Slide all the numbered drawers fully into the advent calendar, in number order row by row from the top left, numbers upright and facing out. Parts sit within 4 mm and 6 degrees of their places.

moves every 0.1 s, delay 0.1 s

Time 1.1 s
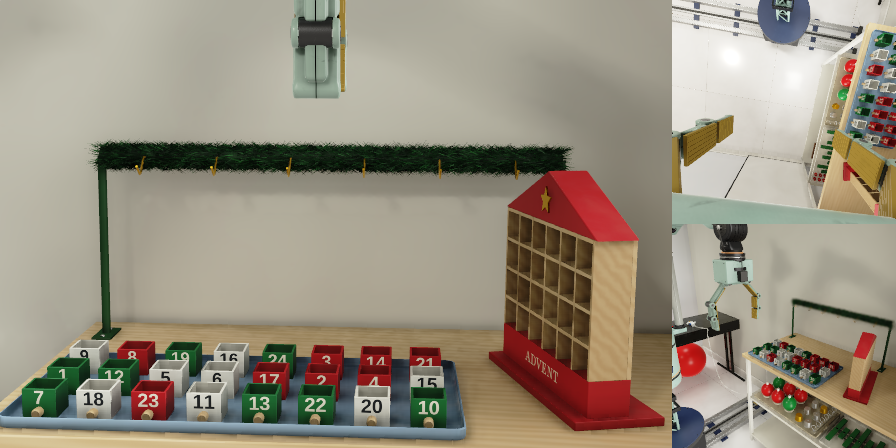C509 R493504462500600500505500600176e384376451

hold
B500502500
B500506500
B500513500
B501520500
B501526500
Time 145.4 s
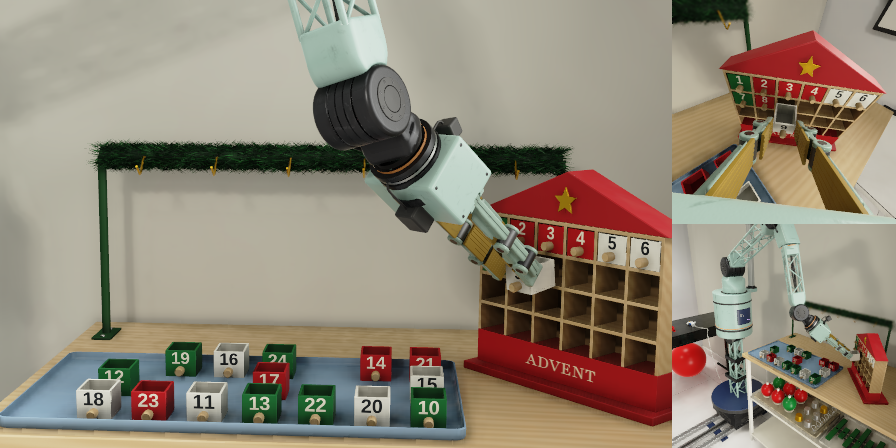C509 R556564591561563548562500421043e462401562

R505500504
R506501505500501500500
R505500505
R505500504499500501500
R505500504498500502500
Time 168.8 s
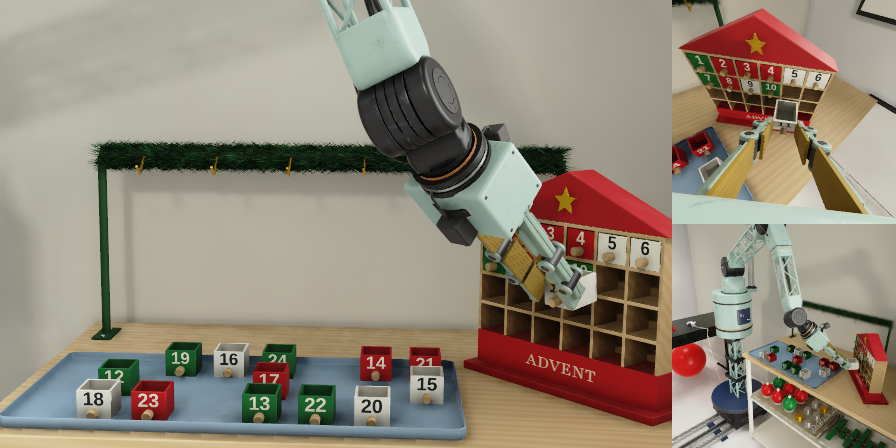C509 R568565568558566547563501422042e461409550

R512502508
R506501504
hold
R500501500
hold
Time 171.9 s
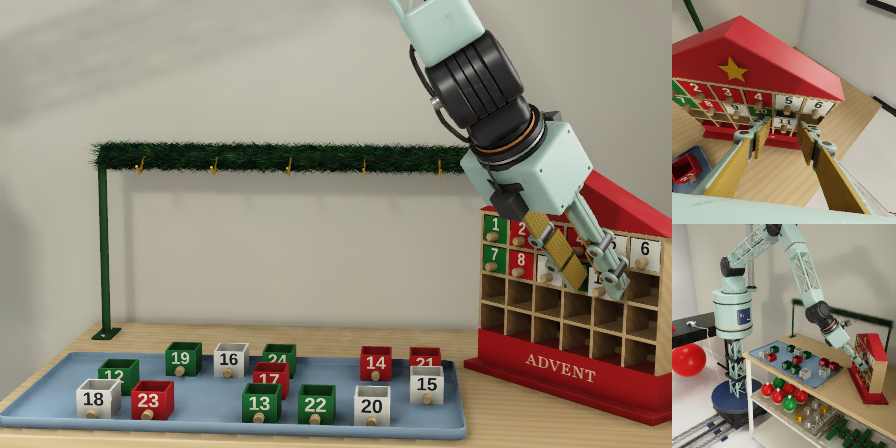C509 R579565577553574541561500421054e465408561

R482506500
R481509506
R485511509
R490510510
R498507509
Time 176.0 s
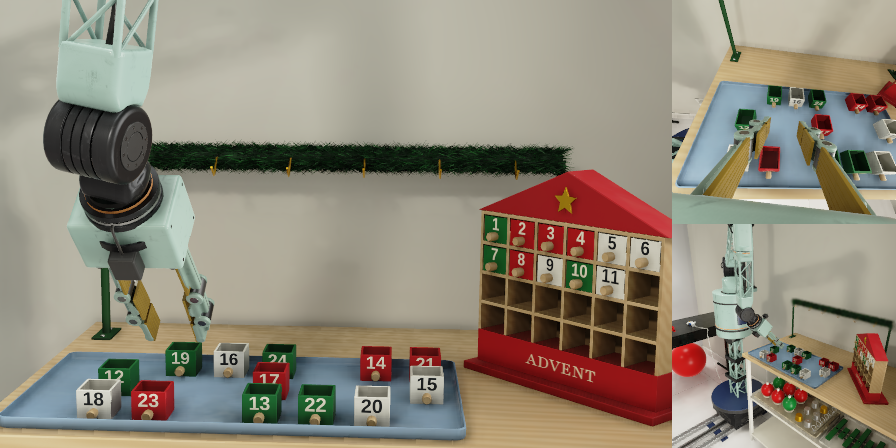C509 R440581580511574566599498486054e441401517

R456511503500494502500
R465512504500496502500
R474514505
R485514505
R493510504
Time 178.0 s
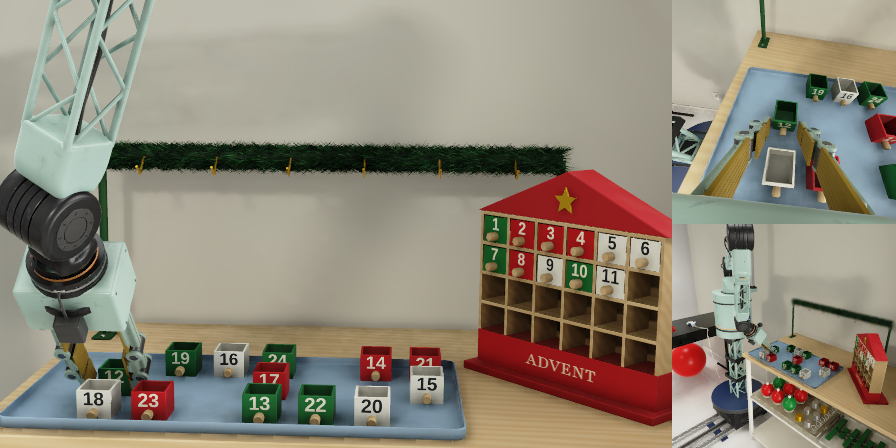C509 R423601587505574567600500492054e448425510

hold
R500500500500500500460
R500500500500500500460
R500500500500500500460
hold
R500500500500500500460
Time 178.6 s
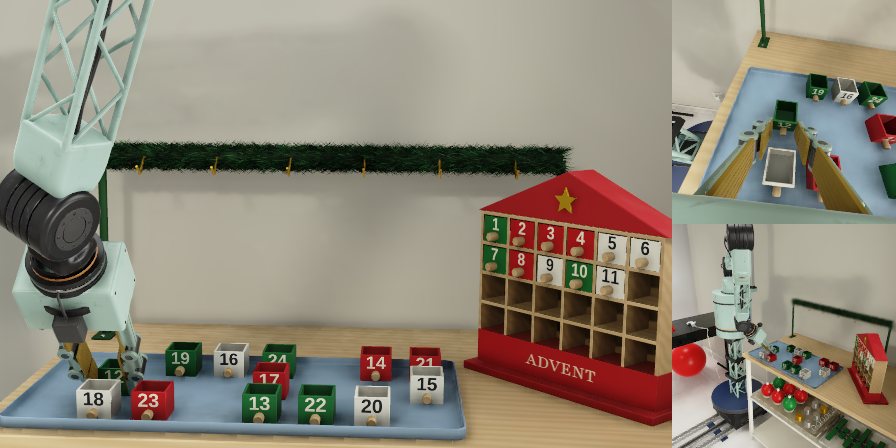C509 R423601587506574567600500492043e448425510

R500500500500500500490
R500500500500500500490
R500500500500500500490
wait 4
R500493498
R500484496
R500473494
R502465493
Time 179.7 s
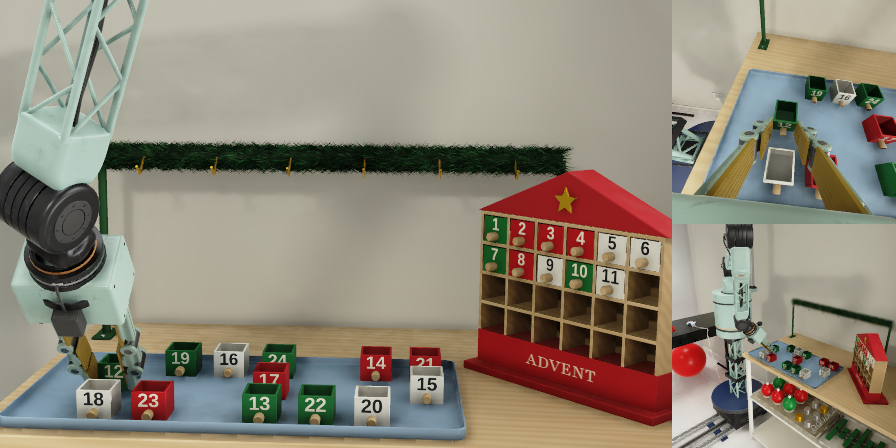C509 R423596586506575566600500491042e445417511

R512464491
R525467490501500500500
R539475490502502500500
R549482490502505500500
R555489489502507499500
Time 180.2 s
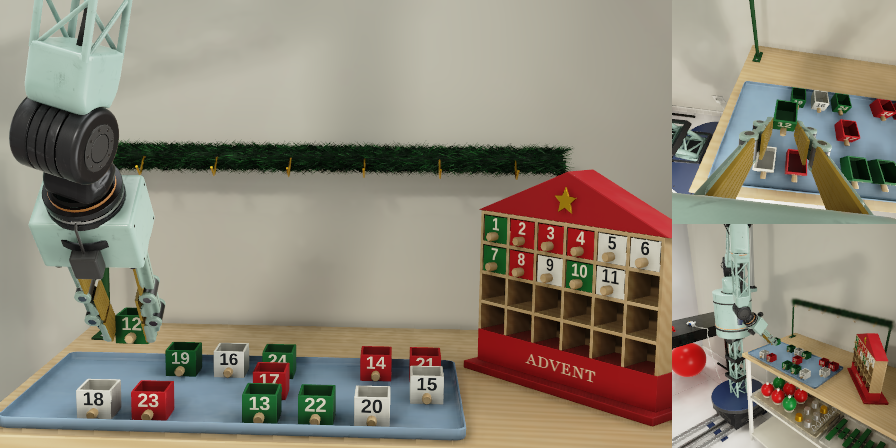C509 R436579581507575566599501489042e440397519

R556493490503509498500
R556494490503511497500
R557495490502512497500
R557495490501513497500
R558495490501513497500
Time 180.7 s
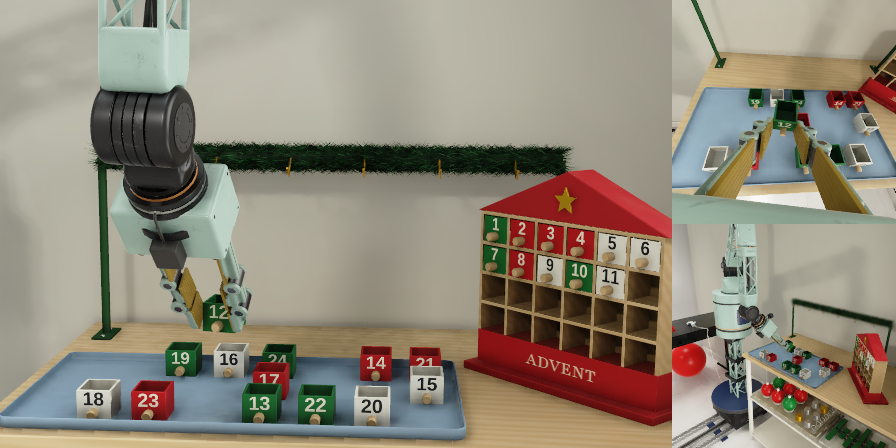C509 R465575574517573566596501474042e442396524

R557494490502512496500
R556494490502512496500
R557495491502513497500
R557495491501513497500
R557495490501512497500
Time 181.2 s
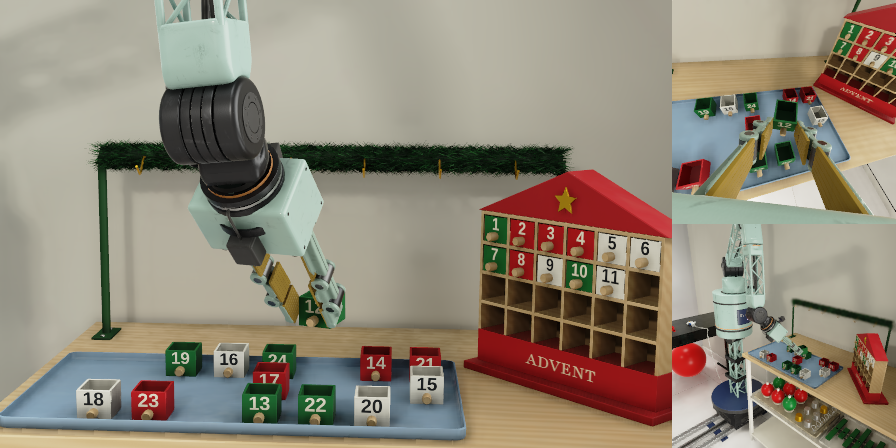C509 R496572569531571564589501455042e446398529

R556495490501512497500
R556495491501512497500
R557495491501513497500
R557494490501513497500
R557494490501513497500
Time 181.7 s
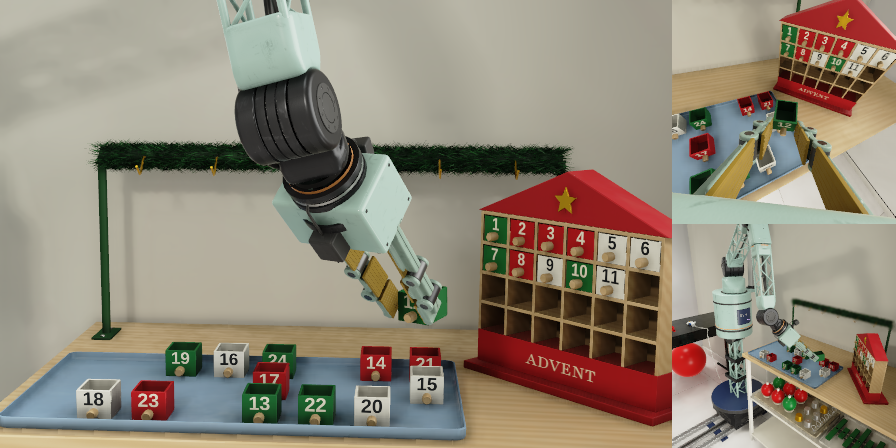C509 R526569563544569558579501439042e451401534

R557495491501512497500
R557495491500512497500
R557495492500511497500
R557495494500510497500
R555497498500508497500
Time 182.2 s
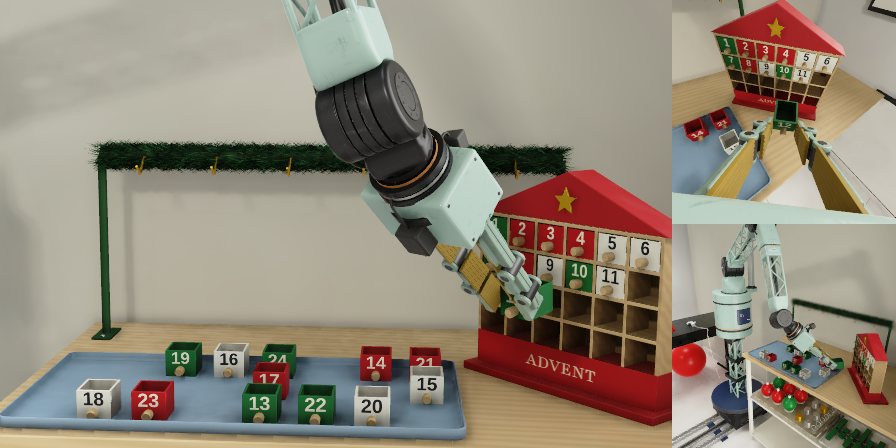C509 R556566557554567550567502426042e457408539

R550498502500506497500
R541499506
R532501509
R521502510500503498500
R513502509
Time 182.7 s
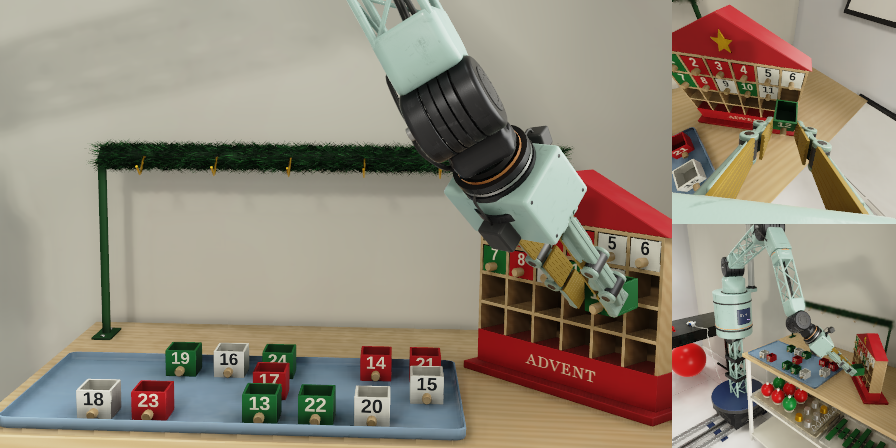C509 R578566559558566547563501422042e463415545

R505501506
R502501502
hold
hold
hold
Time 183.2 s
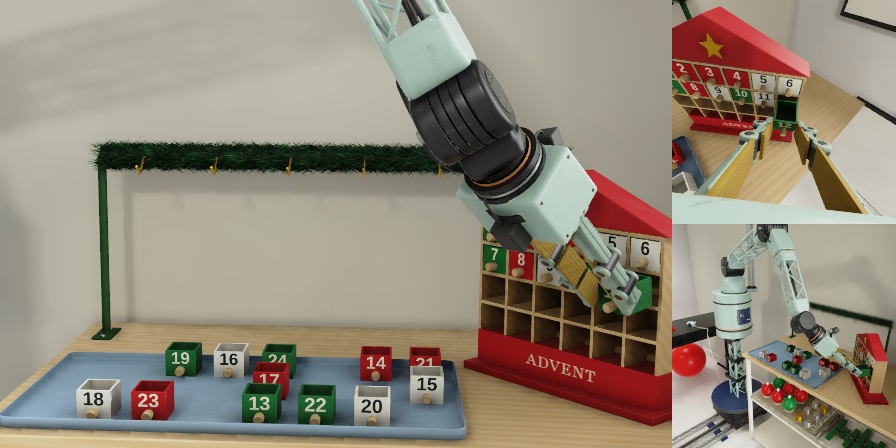C509 R580566561560566546561500421042e463416547

R502500502
R505500504
R506501505
R506500505
R505499504499500500500
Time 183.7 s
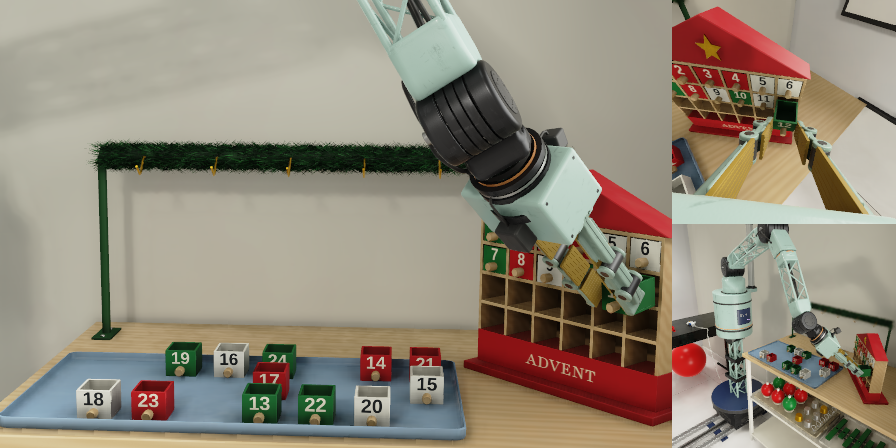C509 R582566563559566546561501421042e464417548

R504499504498500502500
R506498505497500504500
R508497507496500505500
R511497508495500504500
R511497509496501503500
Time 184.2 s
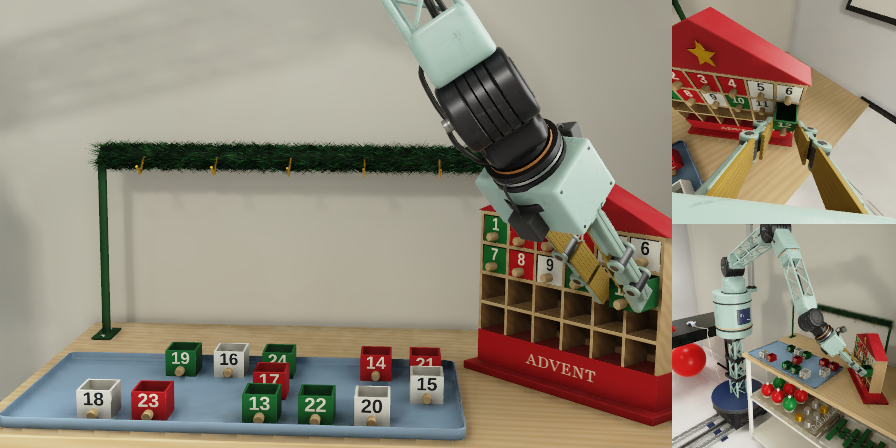C509 R586565565555571544562501421042e466416553

R510498508497501503500
R507499506
hold
hold
R500500500
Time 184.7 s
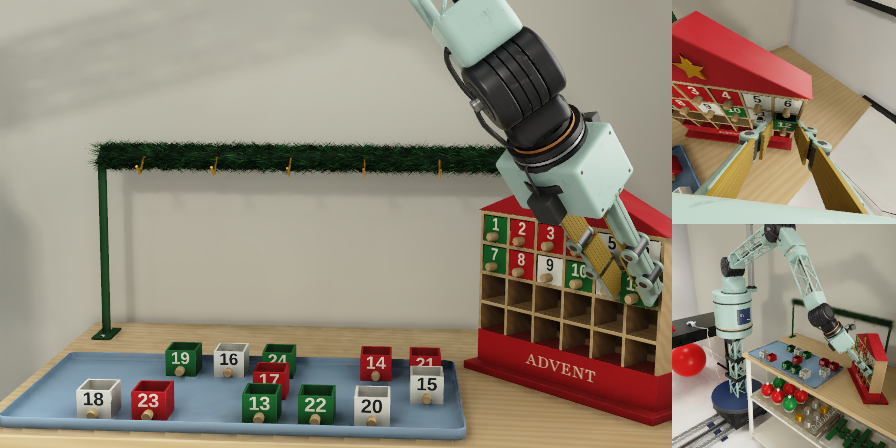C509 R589565568553574541561500421042e467416557

hold
R501500500500500500511
hold
hold
hold
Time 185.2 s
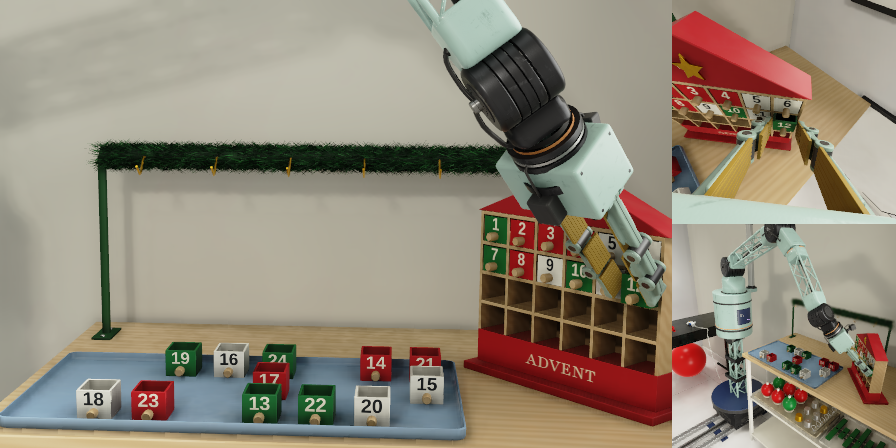C509 R590564568553574541561500421054e467416557

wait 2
R497500498
R493500496
R488501494
R485503495
R482505500
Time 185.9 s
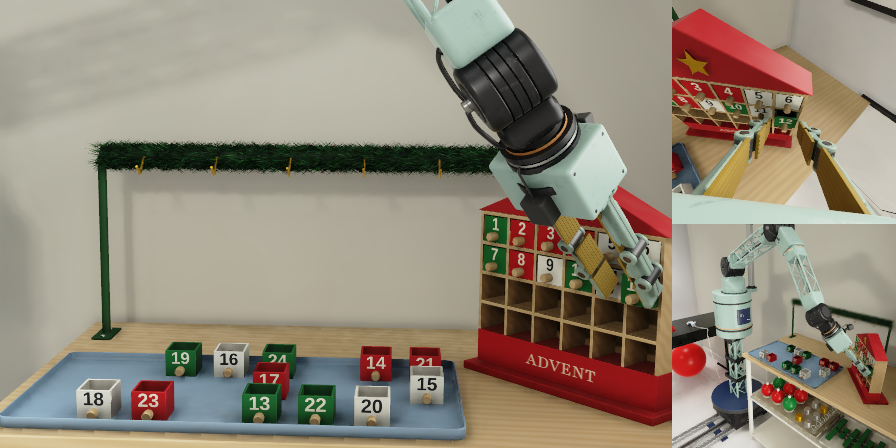C509 R586565567554574541561500421054e465414555

R481508505500499501500
R484510509
R490510510
R498506510
R505502508
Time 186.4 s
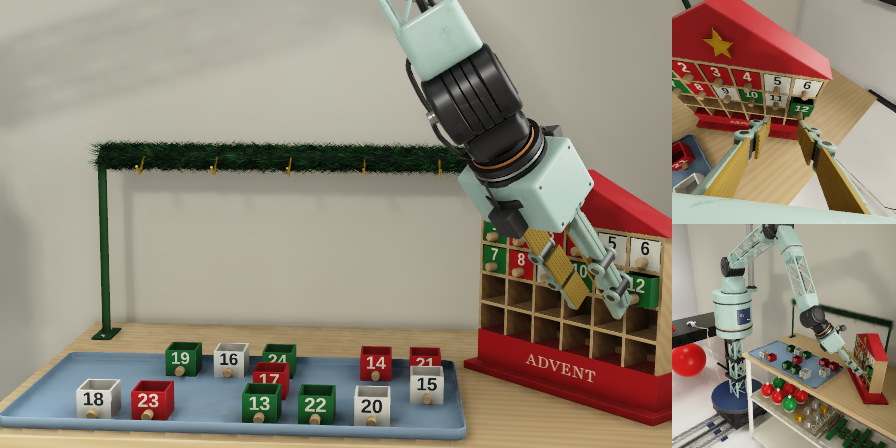C509 R578569570553574541561500421054e465413556

R508500506
R508499506
R506499505
R504500503
R502500501
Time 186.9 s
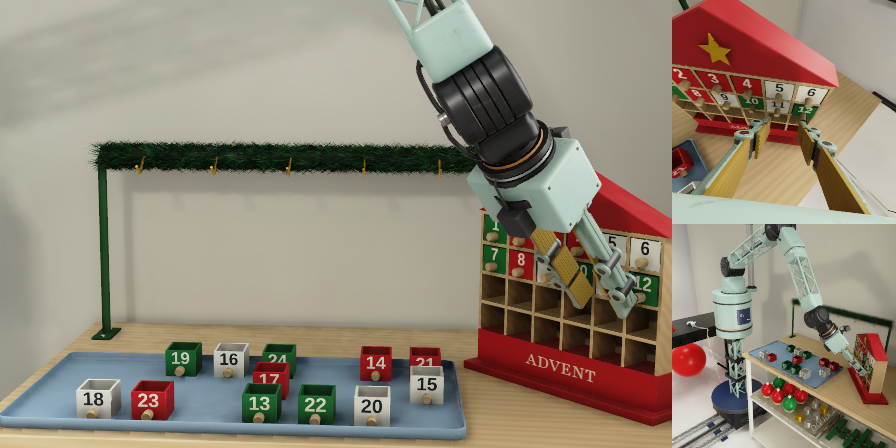C509 R582569573552574541562500421054e467414559

hold
hold
R494499496
R487498491
R478497485
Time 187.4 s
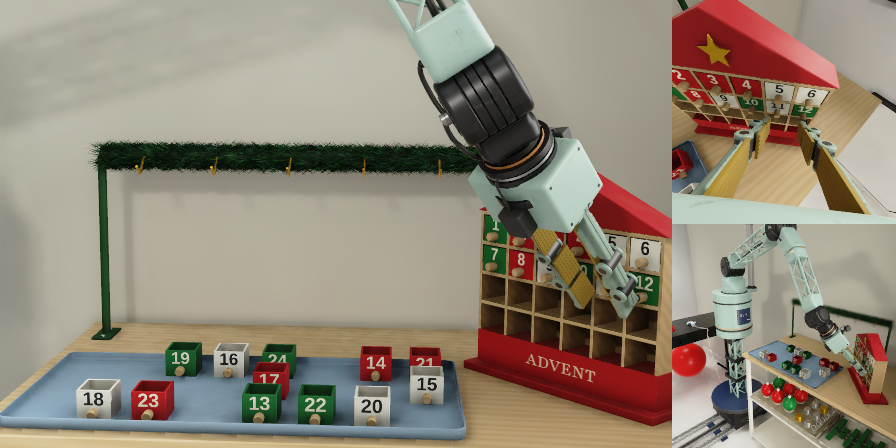C509 R581569572553574541561500421054e466412557

R468498482500498500500
R458501482500495500500
R451503484501492501500
R447507487501488502500
R445509490501485502500
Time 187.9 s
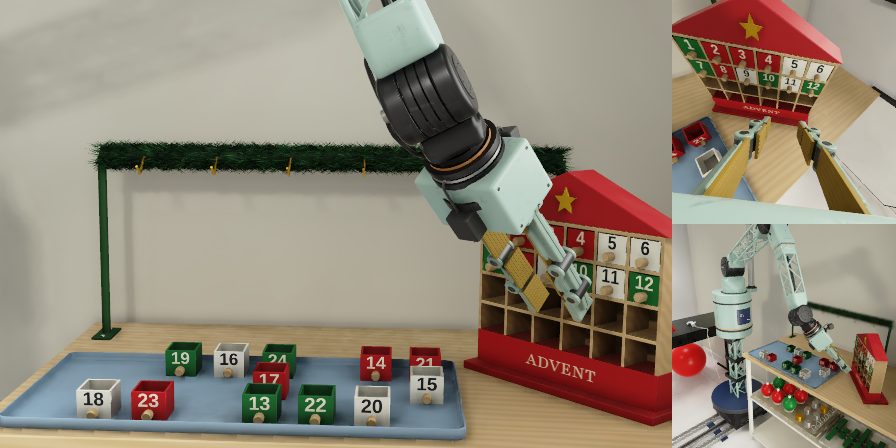C509 R560569564551574544567499426054e459405546

R445509491501484502500
R445509492501483502500
R445509492501483502500
R446509492501483502500
R445509493501482502500
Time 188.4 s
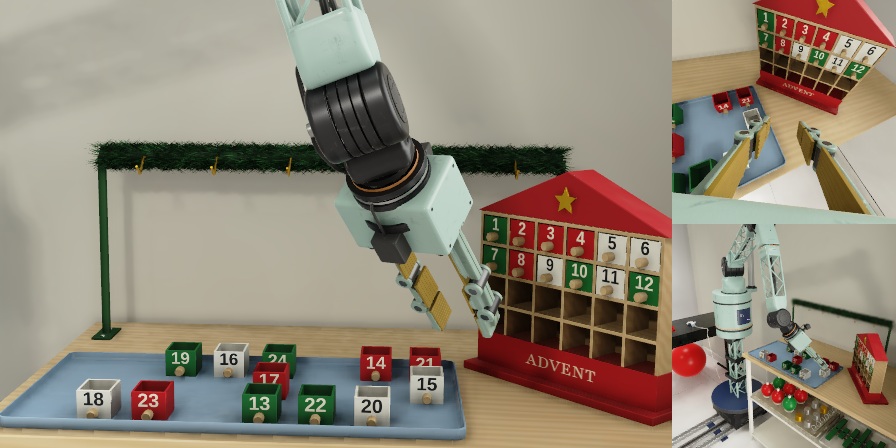C509 R530574559537574556584498446054e452405533

R445510492500482503500
R445510492500483503500
R445509492501483502500
R445510492501483502500
R446511492500484503500
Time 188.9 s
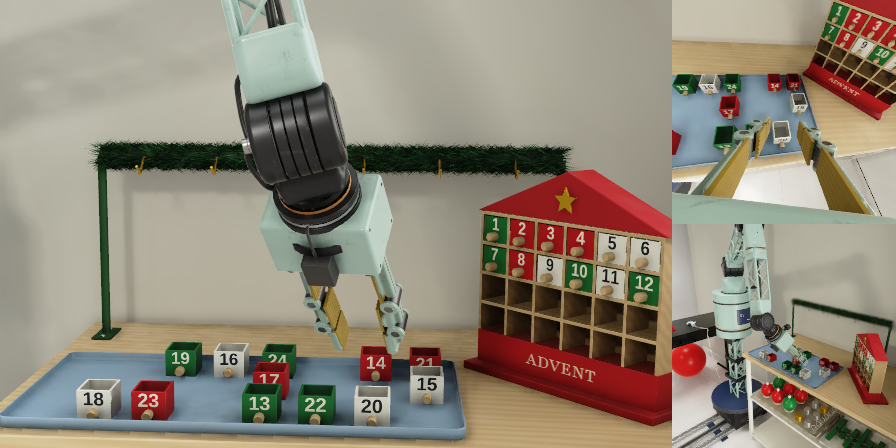C509 R500578555520574564596498473054e447406522

R449513495500486503500
R454514496500489502500
R462515498500493502500
R472515500500495502500
R484514502
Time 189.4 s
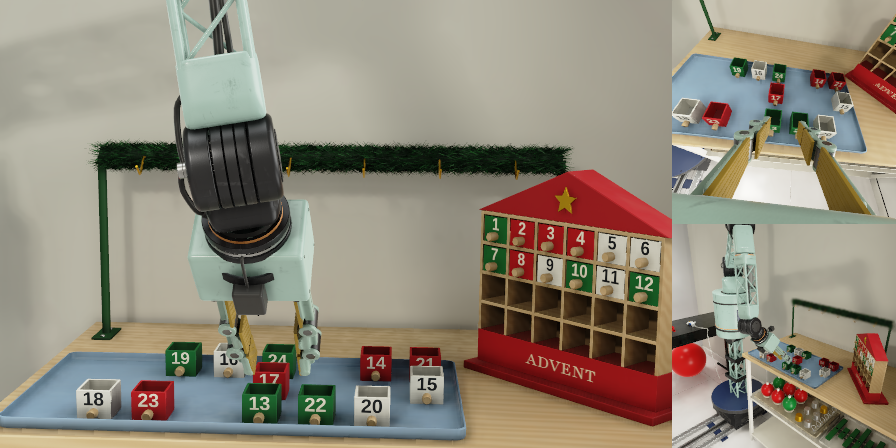C509 R476585554508574567599498490054e444410514

R493511502
R497506502499499502500
hold
hold
hold
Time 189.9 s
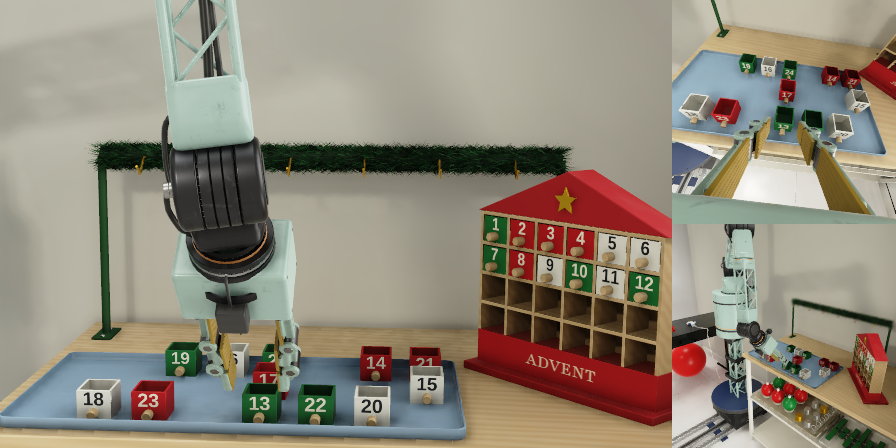C509 R473589555505574567600500492054e445412515

R501506502
R501512505
R500518507
R500520508
R500518507
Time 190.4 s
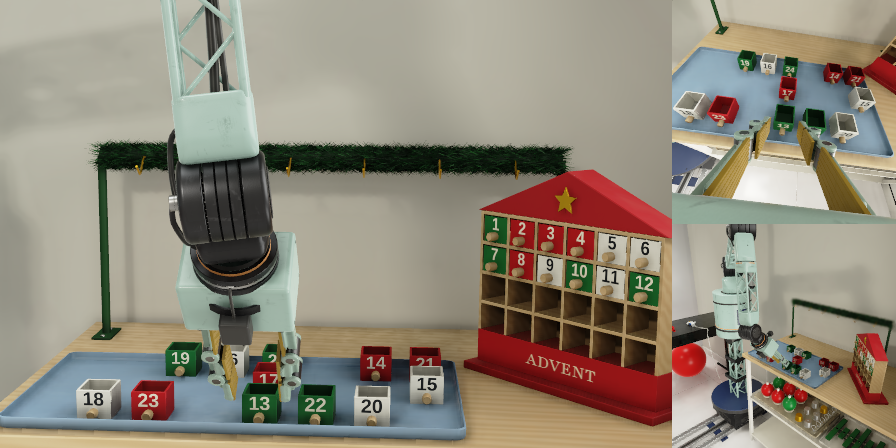C509 R474595557505574567600500492054e448418515

R501514505
R500508503
R500506502
hold
hold
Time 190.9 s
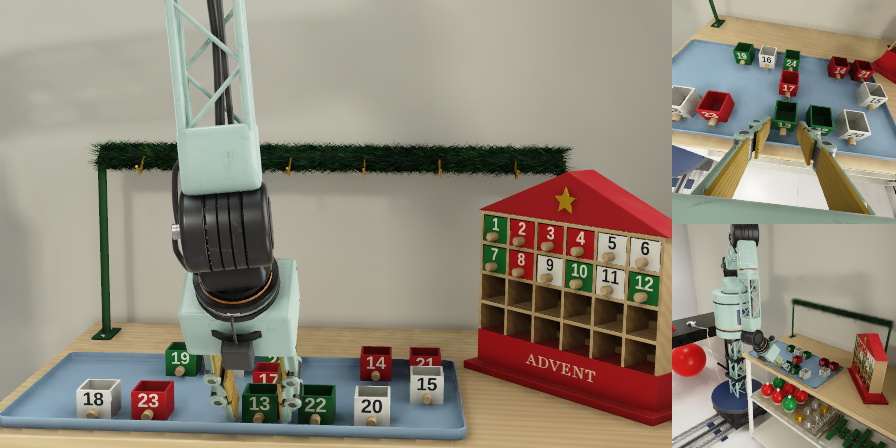C509 R474601559505574567600500492054e450422515

hold
R500500500500500500460
R500500500500500500460
R500500500500500500460
R500500500500500500460
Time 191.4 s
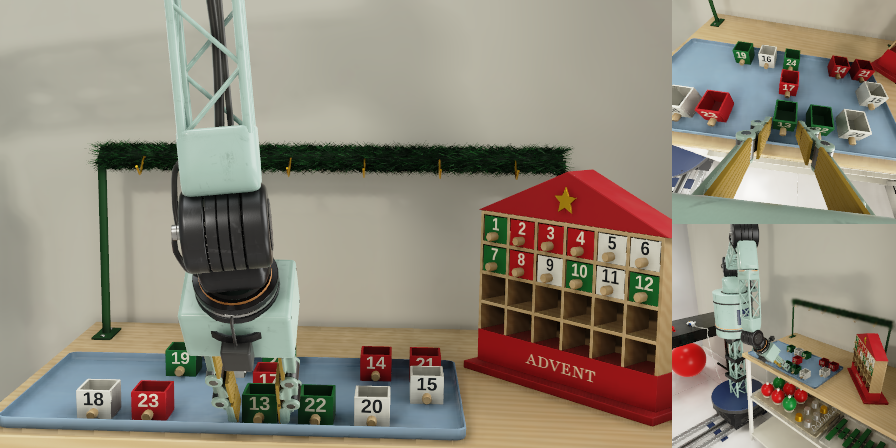C509 R474601559505574567600500492043e450422515

R500500500500500500490
R500500500500500500490
R500500500500500500490
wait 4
R500493499
R500485497
R499476495
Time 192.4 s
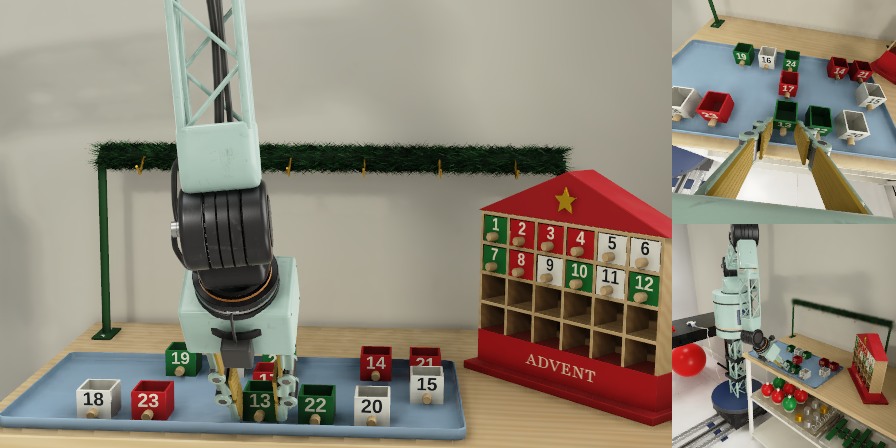C509 R474598558505575566600500492042e449419516

R500470495
R505467498501500500500
R512469504501501500500
R523475516502505501500
R532481526503510500500
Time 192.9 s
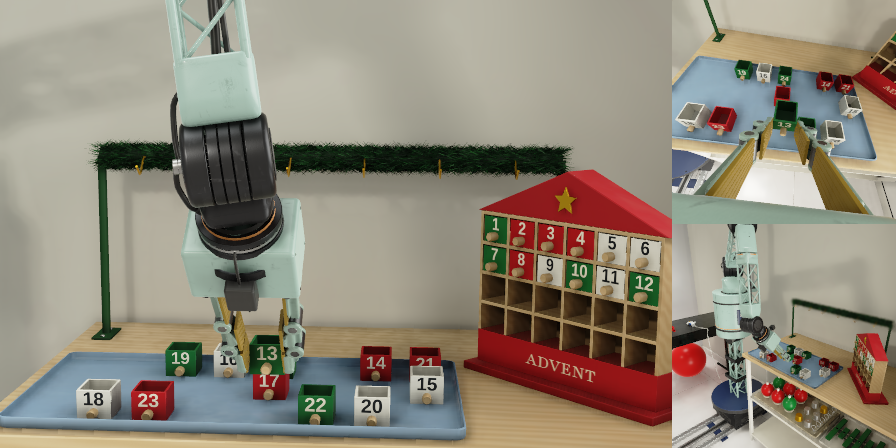C509 R479582560508574566599500488042e446405521

R537489532503514498500
R538493533503517497500
R539496534503519497500
R539498534503519497500
R539498534503519497500
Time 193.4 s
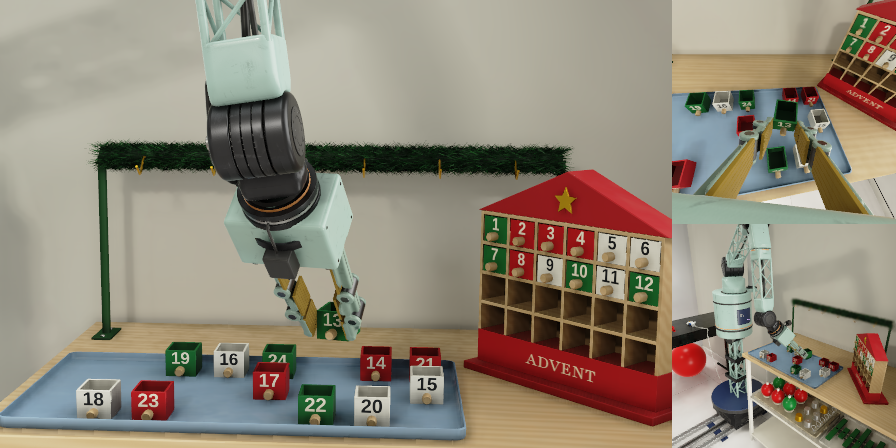C509 R500578577528572564592500460042e452402535

R539498534503519497500
R539498534503519497500
R539498534503519497500
R539499535503519497500
R538499534502518497500
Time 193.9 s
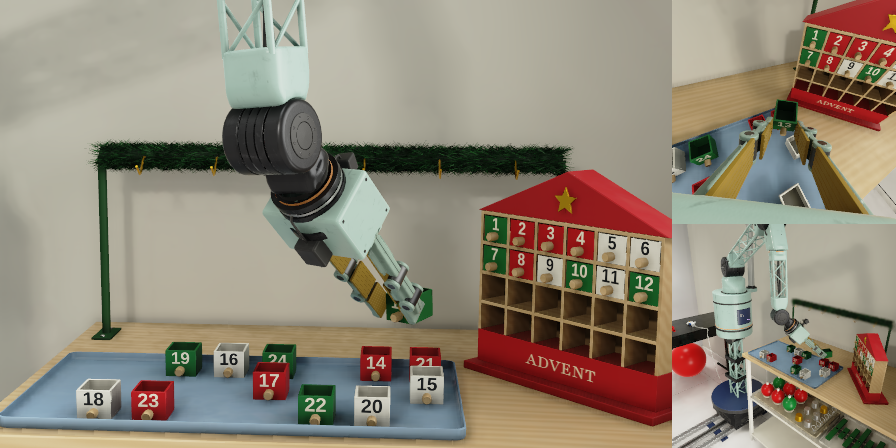C509 R522576596549568555574501432042e461403556

R536500531501515497500
R532501528500510497500
R527502523500506498500
R522502518
R515502512
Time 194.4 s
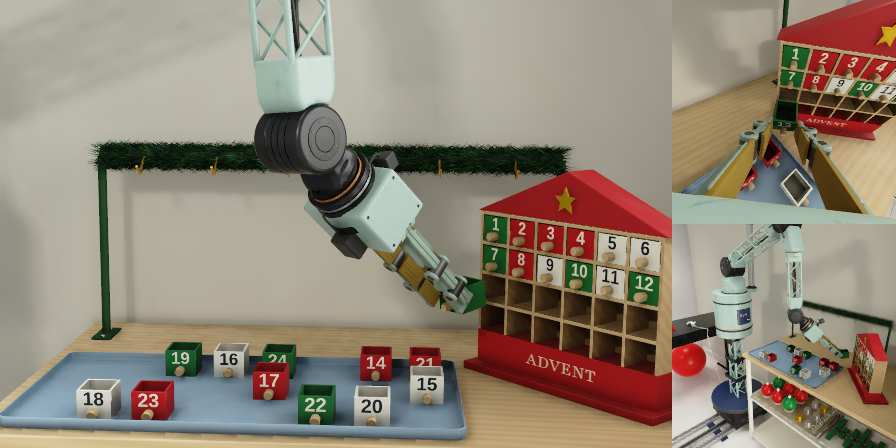C509 R538577609559566547562501422042e466405573

R510502508500501499500
R505501504
hold
hold
hold
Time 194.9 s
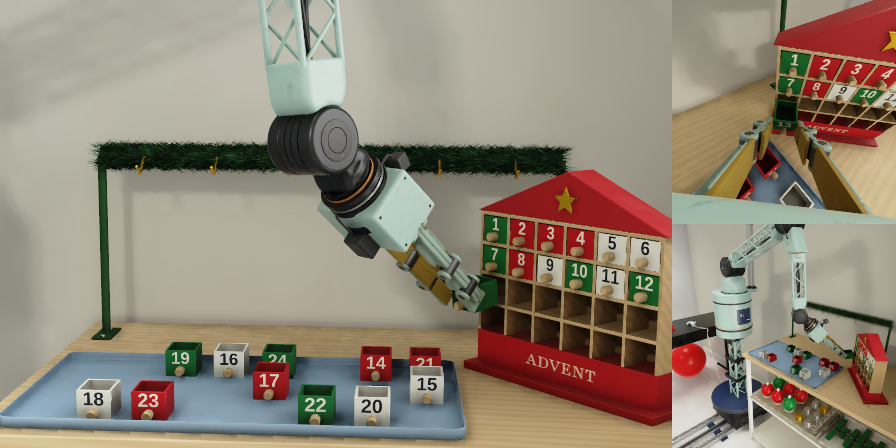C509 R541577611560566546561500421042e467406576

R503501502
R505500504
R506500505
R506500505
R505500504499500501500
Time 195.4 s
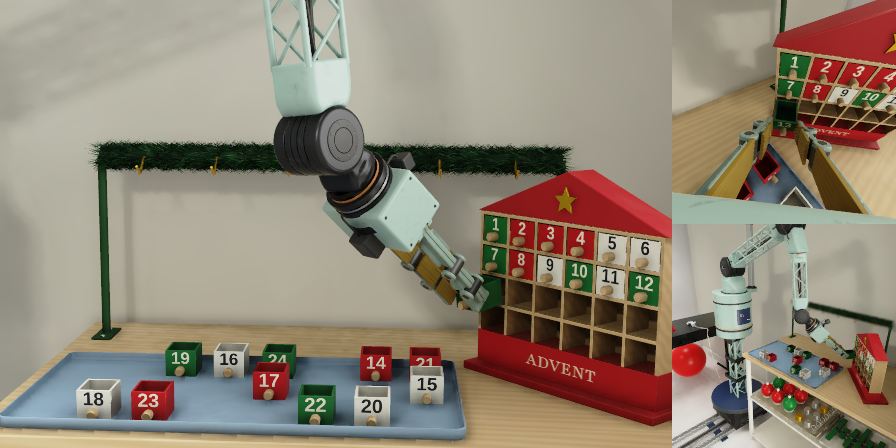C509 R543577613559566547562500421042e468407578

R504500503498500502500
R505498505497500503500
R509496507496501504500
R511496509496501505500
R511497509496500504500
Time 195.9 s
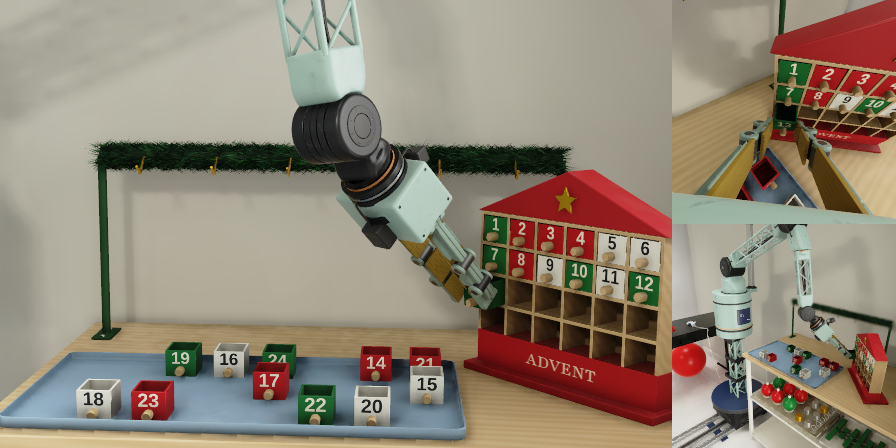C509 R547576616555571544561501421042e467403583

R510498507497500503500
R507499506
R503500503499500500500
R501500501
hold
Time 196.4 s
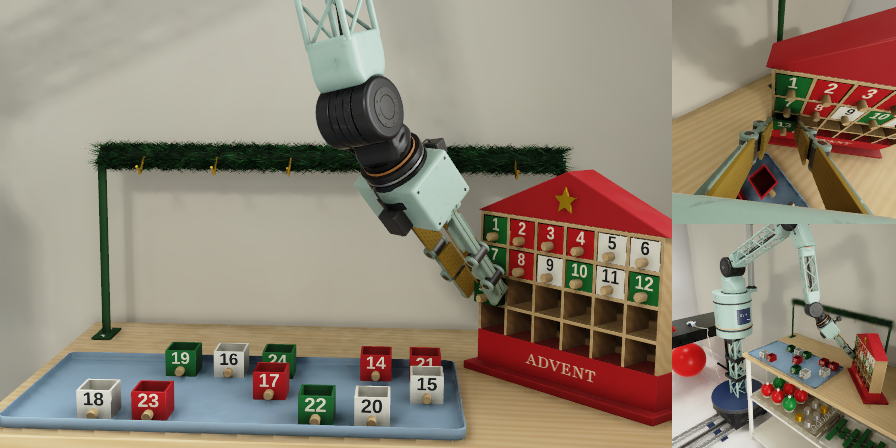C509 R550576619553574541561500421042e466402587

hold
R500500500500500500511
hold
hold
hold
hold
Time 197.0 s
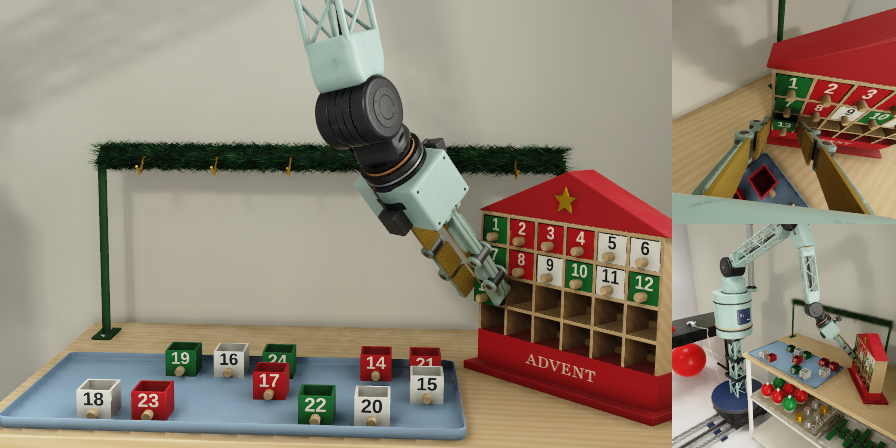C509 R550576619553574541561500421054e466402587

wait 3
R497500497
R494500495
R490501494
R486503495
R483505500
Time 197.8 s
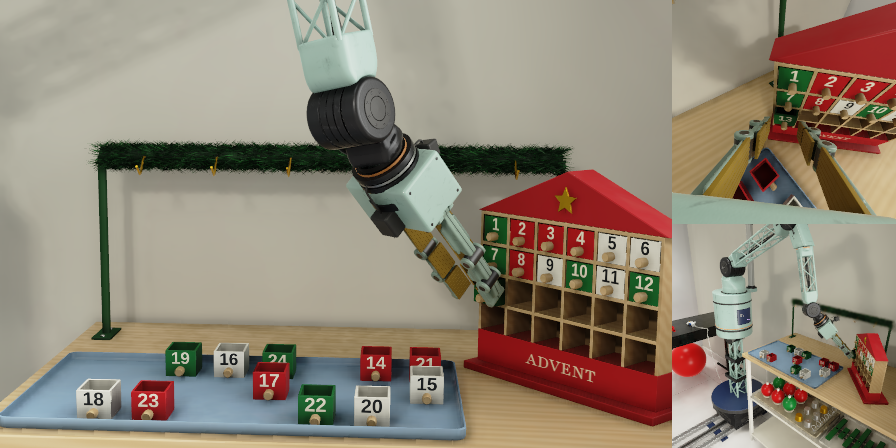C509 R546576616554574541561500421054e466401585

R481508506500500501500
R485510510
R490511511
R498506509
R505502507
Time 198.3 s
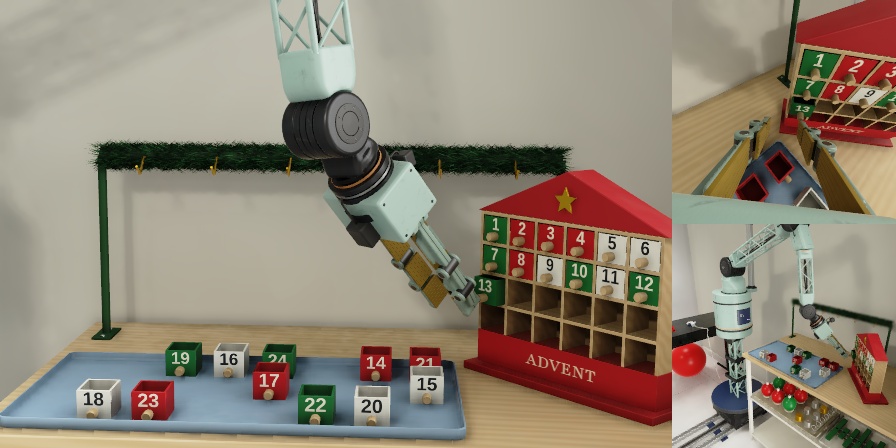C509 R540581621553574541561500421054e467403588

R508499506
R507499506
R505499505
R504499503
hold
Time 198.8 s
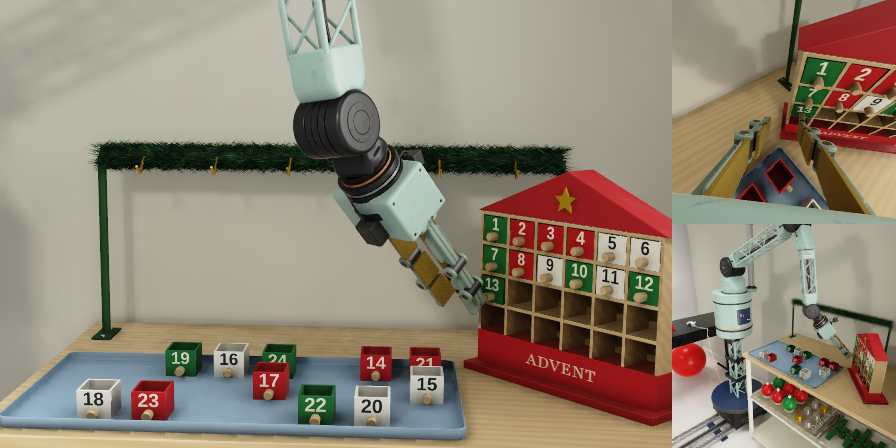C509 R543580624553574541561500421054e468403591

hold
hold
R495499496
R489498491
R483497486500498500500
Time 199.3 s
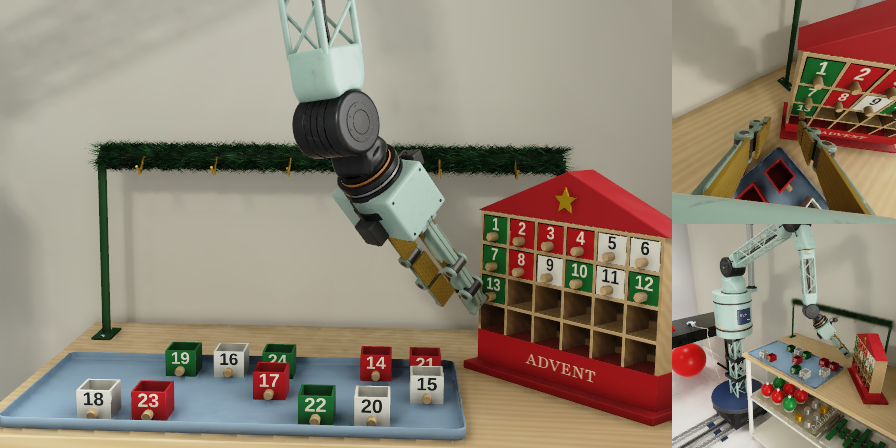C509 R541580622553574541561500421054e467402589

R480498484500496500500
R481500483501492500500
R483500486501488500500
R485501486500485501500
R484502486500483501500
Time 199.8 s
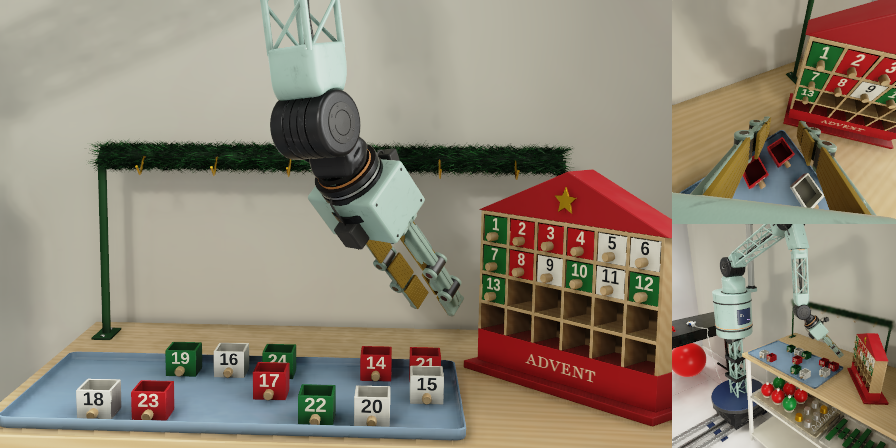C509 R531579614546574549573499432054e465402577

R483502485501481501500
R483504484501481501500
R483504484501481501500
R483504485500481501500
R484504485500481501500
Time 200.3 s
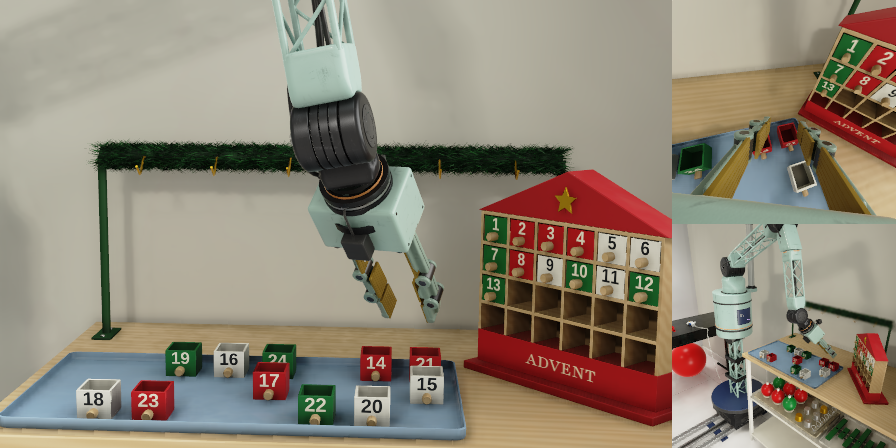C509 R522581606528574561592499460054e464405563

R484505486500481501500
R486507486500483501500
R487509488500486501500
R488511492500489501500
R489514494500492501500
